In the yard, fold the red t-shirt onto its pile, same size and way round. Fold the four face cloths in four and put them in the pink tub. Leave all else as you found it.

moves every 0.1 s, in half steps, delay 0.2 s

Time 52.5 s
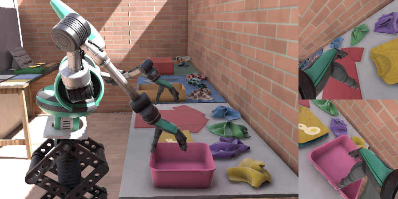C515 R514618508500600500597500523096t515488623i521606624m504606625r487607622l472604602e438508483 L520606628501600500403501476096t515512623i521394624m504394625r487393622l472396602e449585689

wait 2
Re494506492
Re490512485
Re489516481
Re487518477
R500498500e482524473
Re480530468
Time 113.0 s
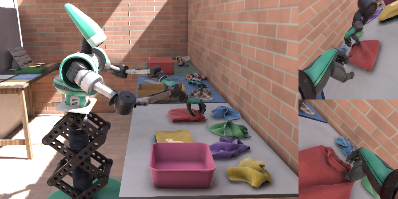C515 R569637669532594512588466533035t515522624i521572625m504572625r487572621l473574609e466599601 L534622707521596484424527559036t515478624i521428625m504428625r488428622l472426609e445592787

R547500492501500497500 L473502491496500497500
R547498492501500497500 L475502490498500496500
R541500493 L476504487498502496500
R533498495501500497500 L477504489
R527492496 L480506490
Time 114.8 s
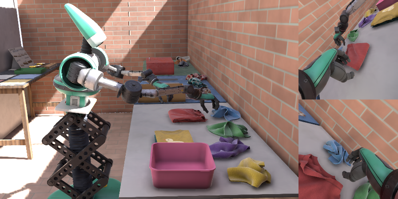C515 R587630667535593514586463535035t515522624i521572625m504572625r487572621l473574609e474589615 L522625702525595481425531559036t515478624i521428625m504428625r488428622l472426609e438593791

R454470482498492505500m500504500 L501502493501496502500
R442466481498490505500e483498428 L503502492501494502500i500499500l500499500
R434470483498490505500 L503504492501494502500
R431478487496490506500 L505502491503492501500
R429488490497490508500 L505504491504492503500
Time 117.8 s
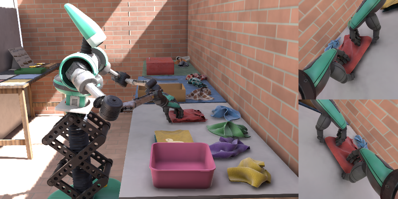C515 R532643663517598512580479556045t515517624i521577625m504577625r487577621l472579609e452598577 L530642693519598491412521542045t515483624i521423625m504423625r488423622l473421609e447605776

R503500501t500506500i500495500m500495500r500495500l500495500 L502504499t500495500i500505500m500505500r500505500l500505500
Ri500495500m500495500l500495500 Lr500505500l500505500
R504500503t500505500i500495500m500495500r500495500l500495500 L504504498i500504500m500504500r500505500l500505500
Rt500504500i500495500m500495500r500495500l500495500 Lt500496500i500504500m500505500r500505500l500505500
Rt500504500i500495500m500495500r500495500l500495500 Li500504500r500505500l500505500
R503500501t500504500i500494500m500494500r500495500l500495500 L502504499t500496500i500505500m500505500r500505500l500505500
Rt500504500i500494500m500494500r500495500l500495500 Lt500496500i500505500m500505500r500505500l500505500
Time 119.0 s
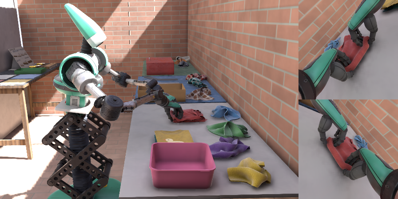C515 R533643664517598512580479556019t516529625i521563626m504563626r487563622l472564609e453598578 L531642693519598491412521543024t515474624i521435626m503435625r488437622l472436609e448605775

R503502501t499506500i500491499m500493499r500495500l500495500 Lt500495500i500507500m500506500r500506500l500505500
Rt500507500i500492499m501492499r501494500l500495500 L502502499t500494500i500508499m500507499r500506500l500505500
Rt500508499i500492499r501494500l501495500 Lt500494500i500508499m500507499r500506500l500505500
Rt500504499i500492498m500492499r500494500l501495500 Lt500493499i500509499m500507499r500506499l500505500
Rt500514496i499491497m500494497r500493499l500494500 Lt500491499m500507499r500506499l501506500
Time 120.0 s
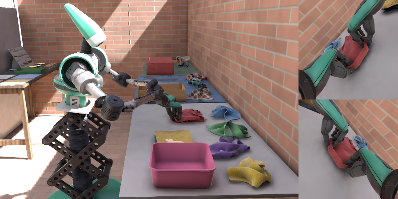C515 R534643664518598512580479556004t516534626i521553626m504553627r487549622l472549609e453599578 L532642692520598490412522542006t516465625i521445626m504445626r487451622l473450609e448605775

L501506502
Rt504544477i497475488m502486493 Lm501512494
R502504499
hold
hold
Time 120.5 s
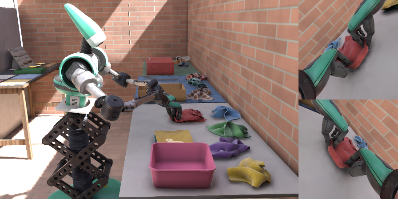C515 R534643664518598512580478556003t516535626i521553626m505553627r487549622l472549609e453599578 L532642692520598490412522542003t516464625i523446627m504446626r487451623l473451609e448605775

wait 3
R501494497 L501496502
R502482499498502501500 L501486502501498502500
R504468498500504500500 L504472503501496502500
R504460500 L504462503500496500500
R504454500500502500500 L505456502500496500500
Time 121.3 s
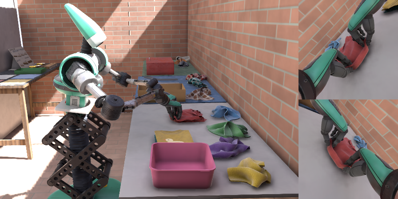C515 R534641664517598512580479556003t517535626i521553626m507553627r487548622l472549609e454598578 L532640693519598491412521542003t516464625i523446627m504446626r487451622l473451609e449605775

R504454500 L505458502500496500500
R506454499500502500500 L507456501i496525488
R508452498e513476498 L507454501
R509452500 L509454500
R511454499 L512454501
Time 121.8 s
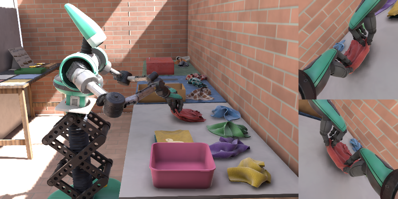C515 R536629664518598512581479554003t516535626i521553626m507553627r487548622l472549609e455595578 L533629693520598491410521539003t516464625i522446627m504446626r487451622l473451609e451602775

R512456501 L512456501
R513454500 L513454500
R513454500 L513456500
R513454498 L513454500
R513454498 L512454501
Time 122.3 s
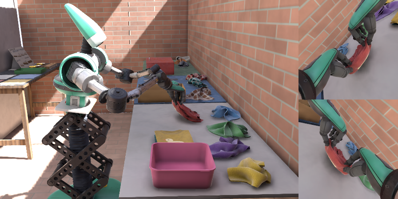C515 R539617664518598512581479554003t516535626i521553626m507553627r487548622l472549609e459590579 L536617693520598491411521539003t516464625i522446627m504446626r487451622l473451609e455598773

R511454499 L512454501
R507456501 L509454500
R504454500 L506454499e518474496
R504454500 L504452500
R504452498 L503452501
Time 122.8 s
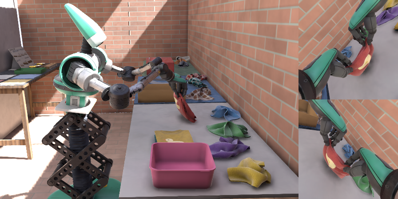C515 R541606664518598512581479554003t516535626i521553626m507553627r487548622l472549609e462585581 L539606693519598491411521539003t516464625i522446627m504446626r487451622l473451609e459594771

R502454499 L503452501
R502452499 L503454501
R502454499e510474506 L503454501
R503452501e510472506 L502454499
R502454499 L500452500
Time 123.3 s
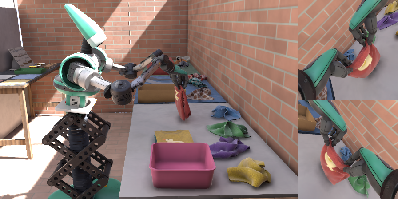C515 R542593664518598512581479554003t516535626i521553626m507553627r487548622l472549609e465581582 L540594693519598491410521539003t516464625i522446627m504446626r487451622l473451609e463588770

R500454500 L501454502
R500456500 L501458502
R502462499 L500462500
R500470500 L500470500
R500478500 L500476500
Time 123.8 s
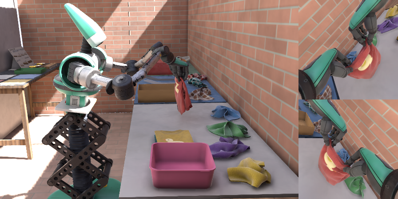C515 R543582664518598512581479554003t516535626i521553626m507553627r487548622l472549609e467575584 L540582693519598491410521539003t516464625i522446627m504446626r487451622l473451609e466583768

R500488500 L500488500
hold
hold
hold
hold
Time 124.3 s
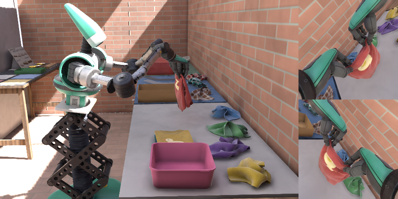C515 R543578664518598512581479554003t516535626i521553626m507553627r487548622l472549609e468573585 L541578693519598491410521539003t516464625i522446627m504446626r487451622l473451609e468581767

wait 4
R491498491500506500500 L498498492500506500500
R484496481500512500500 L498496483500512500500
R477496471500518500500 L498496472500518500500
R473496467500524500500 L498496468502522499500
R469496464498526501500 L498496463500526500500
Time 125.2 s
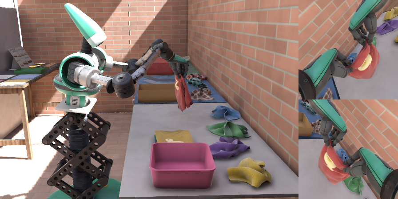C515 R541578663518598511584479551003t516535626i521553626m507553627r487548622l472549609e467573583 L540578691519598490412521543003t516464625i522446627m504446626r487451622l473451609e468581766

R469494464498526501500 L496494460500528500500
R470494461500528500500 L496496460500528500500
R468496462500528500500 L496498460500528500500
R469498464501528502500 L497498457500528500500
R470498466499528503500e486488480 L497498457500526500500
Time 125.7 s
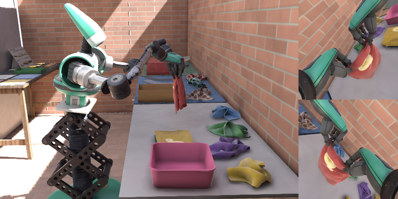C515 R534577653521598507593478530003t516535626i521553626m507553627r487548622l472549609e462573576 L540577682517598487424521562003t517463625i522445627m504447626r487452622l473451609e471580761

R470500466498528501500 L496498455500526500500
R470498466498526501500 L496500455500528500500
R470500466498526501500 L495498453500528500500
R473500467500528500500 L495498453500528500500
R473500467501528502500 L495498453500528500500
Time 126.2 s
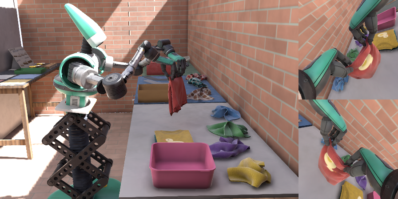C515 R526577644521598502597479506003t515535626i521552626m508553627r487548622l472549609e458571571 L539577670513598484442521579002t517463625i522445627m504447626r487452622l473451609e474579753

R472498469501528502500 L495500453497526499500
R474498470498524501500 L497500457497524499500
R477498476498522501500 L497500462500522500500
R482500482498516501500 L496498469500518500500
R487500486498512501500 L498498477500512500500
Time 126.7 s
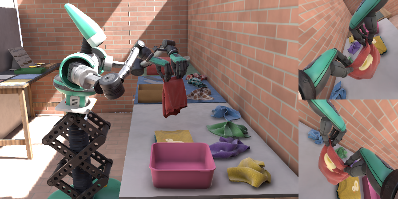C515 R519577635521598497596479482003t514535626i521552626m508554627r487548622l472549609e456570569 L538577658508598481462521590002t518463625i522445627m504447626r487452622l473451609e477577742

L499500489500506500500
hold
hold
R498498501
hold
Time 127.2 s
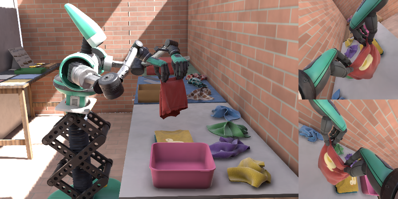C515 R517577632520598494594479474003t514535626i521552626m508554627r487549622l472549609e455570568 L537577652506598480471521594002t518463625i522445627m504447626r487452622l473451609e477575737

R499498503 L499498503 B500500499
R501498506 L500498509 B500499498
R501500511 L500498513500498500500 B501498496
R501500515500498500500 L500500518500496500500 B502498494
R501500520500496500500 L500500522 B502497491
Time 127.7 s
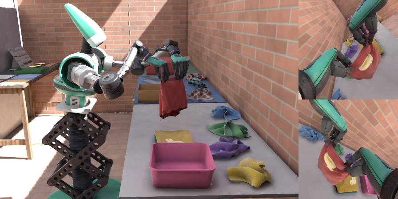C515 R516577632520598494594479474003t514535626i521552626m508554627r487549622l472549609e455570568 L537577653506598480471521594002t518463625i522445627m504447626r487452622l473451609e478575737

R502500526500496500500 L499500530500496500500e496502529 B502496489
R501498529500494500500 L497498535500496500500 B502496488
R501498533500494500500 L496498538500494500500 B503496486
R501498539500494500500 L499500543500494500500 B503495484
R503498543500494500500 L500500547500494500500 B503494483
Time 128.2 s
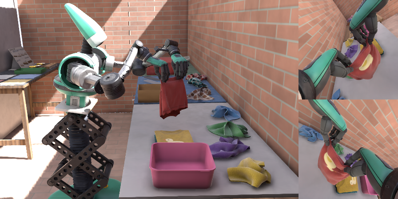C515 R517577632520598494594479474003t514535626i521552626m508554627r487549622l472549609e456570568 L537577653506598480471521593002t518463625i522445627m504447626r487452622l473451609e480577739

R503500543500492500500e523494524 L499500549500492500500 B503493482
R502500546502492499500e523492524 L495498554502492499500 B504493480
R502498550502492499500 L495498558503492501500 B505492479
R502498555500490500500 L498498561501492502500 B505492478
R503498556500490500500 L499498563500492500500 B504492477
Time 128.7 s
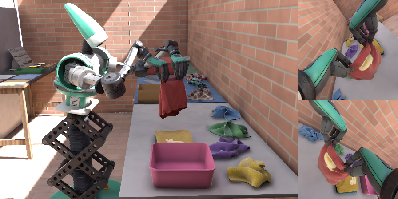C515 R517577632520598494594479474003t514535626i521552626m508554627r487549622l472549609e457569567 L537577653507598480471521593002t518463625i522445627m504447626r487452622l473451609e483580740

R503500556500490500500 L496500564500492500500 B504492476
R500498560500490500500 L495498567500490500500 B505491476
R502498559500490500500 L497500566501490502500 B505491475
R504500558500490500500 L499500567501490502500 B505491475
R505500560500490500500 L497500568500490500500e476500556 B505491475
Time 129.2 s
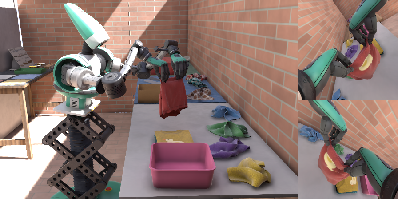C515 R516577633520598494594479474003t514535626i521552626m508554627r487549622l472549609e459568567 L537577653507598480471521593002t518463625i522445627m504447626r487452622l473451609e487583740

R501498562502490499500 L496498569500490500500 B505491475
R501498562502490499500 L496498569500490500500 B505491474
R502500559500490500500 L495500567501490502500 B505492475
R504500558500490500500 L498500565503492501500 B505492476
R503500556500490500500e521490534 L498500565502492499500 B504492477
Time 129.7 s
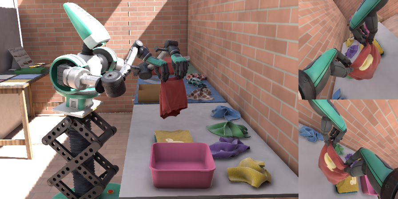C515 R516577632520598494594479473003t514535626i521552626m508554627r487549622l472549609e458567566 L537577653507598479471522593002t518463625i522445627m504447626r487452622l473451609e490584741

R502498555500490500500e518488533 L497498562500492500500 B504492477
R502498550500492500500e518492531 L495498558500492500500 B504492478
R502496550502492499500 L496496555500492500500 B504492479
R502500546502492499500 L499502552501492502500 B504493481
R501498544500492500500 L499498549501492502500 B504494482
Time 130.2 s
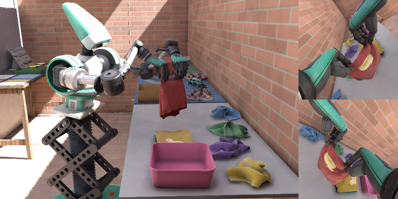C515 R517577632520598494594479474003t514535626i521552626m508554627r487549622l472549609e457565566 L537577653507598479471522593002t518463625i522445627m504447626r487452622l473451609e491584742

R502500541500494500500 L499498547502494499500 B504494483
R502500537500494500500 L499500543502494499500 B503495485
R501498530 L497500535 B502495487
R500498527500496500500 L497498530500496500500 B502496488
R500498522500496500500 L500498527500496500500 B502496490
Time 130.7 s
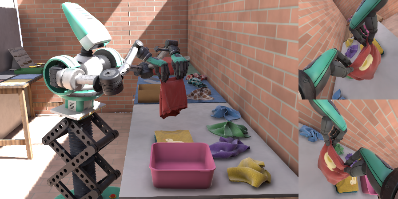C515 R517577632520598494594479473003t514535626i521552626m508554627r487549622l472549609e455565566 L537577653507598480471521593002t518463625i522445627m504447626r487452622l473451609e490582743

R501500520500496500500 L500498522 B502498492
R503500514 L501500515501498502500 B501498494
R500498509500498500500 L499500512 B501499496
R498498505
hold
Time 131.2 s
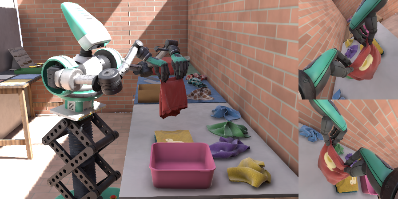C515 R517577632520598494594479473003t514535626i521552626m508554627r487549622l472549609e454564566 L537577652506598480472521594002t518463625i522445627m504447626r487452622l473451609e490581743

L500498500
hold
hold
hold
hold
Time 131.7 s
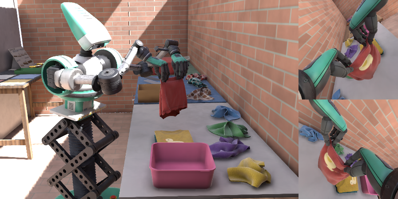C515 R517577632520598494594479473003t514535626i521552626m508554627r487549622l472549609e454564566 L537577653506598480472521594002t518463625i522445627m504447626r487452622l473451609e490580743

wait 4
B501499496
B504496483
B509492466
B511489455
B511489456
B508492469
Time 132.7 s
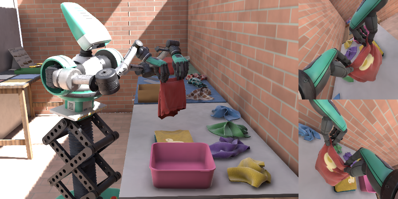C515 R516577625520598493593479469003t514535626i521552626m508554627r487549622l472549609e451564562 L538577645505598479476521595002t518463625i522445627m504447626r487452622l473451609e495580737

hold
hold
hold
hold
hold
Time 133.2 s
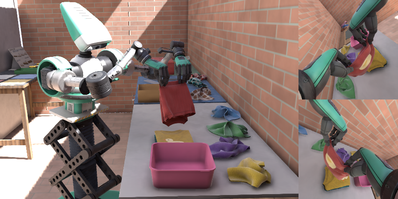C515 R515577609519598492590479461003t514535626i521552626m508554627r487549622l472549609e444564553 L538577627503598480485520597002t518463625i522445627m504447626r487452622l473451609e503580723

hold
hold
hold
hold
hold
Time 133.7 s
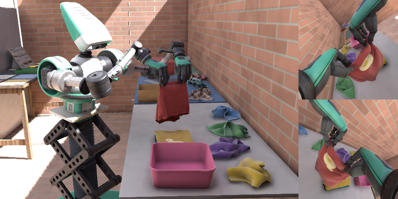C515 R515577609519598492590479461003t514535626i521552626m508554627r487549622l472549609e444564553 L538577627503598480485521597002t518463625i522445627m504447626r487452622l473451609e503580723

hold
R497500504500506500500 L501500497500506500500
R493500508500512500500e507482510 L501500497500512500500
R490502512500518500500e507468514 L503502496500518500500
R490502512500524500500e509460518 L505502493500522500500
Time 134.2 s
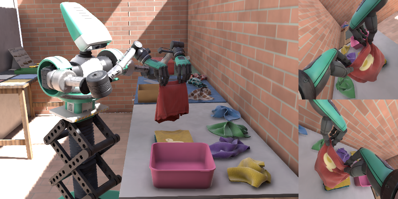C515 R515577610519598491589479459003t514535626i521552626m508554628r487549622l472549609e445564554 L538577627503598480486521597002t518463625i522445627m504447626r487452622l473451609e504581723

R491502513500526500500e510458524 L505502491500526500500
R491506513500526500500e511462528 L504506489500526500500
R492502515500526500500e510460531 L504502489499526498500
R492506515501526502500e510462535 L502506490500528500500
R494504516501528502500e509464538 L502504490500528500500
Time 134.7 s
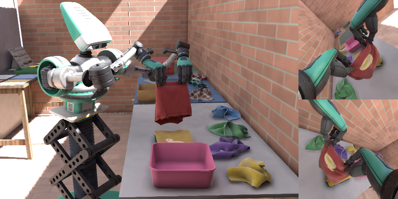C515 R513578613517598488579479442003t513535625i521552626m508554628r487549622l472549609e447555559 L539578625499598479505521598002t519463625i522445627m504447625r487452622l473451609e507583716

R494504516500528500500e510470539 L504504489500526500500
R494508514498526501500e508468539 L503506488500526500500
R495506513498526501500e504462540 L503506488500526500500
R499504512500524500500e503464538 L502506486500524500500
R497506512500520500500e501472535 L501504488500522500500e505498482
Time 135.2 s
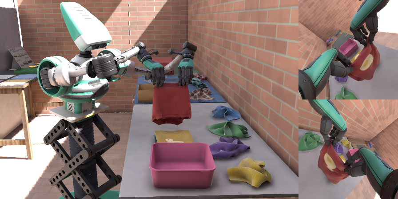C515 R511580617514598484563479425003t512535625i521551626m508554628r487549622l472549609e449546568 L539580622494598480529521593002t519463625i522445627m504448625r487452622l473451609e510585707

R495506509501516502500e501480529 L500506491500518500500e509504473
R498502505501512502500e498482519 L502502495500512500500
R501500502500506500500 L502500495500506500500
hold
R496498502
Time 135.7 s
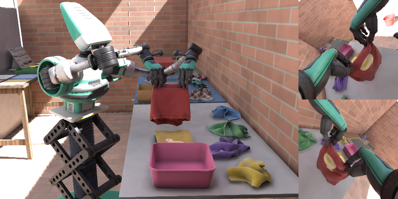C515 R511581619510598482549479415002t512535625i521551626m508555628r487549622l472549609e449539576 L540581620490598481545521587001t520463625i522445627m504448625r487452622l473451609e512584700

hold
hold
R500500500
hold
hold
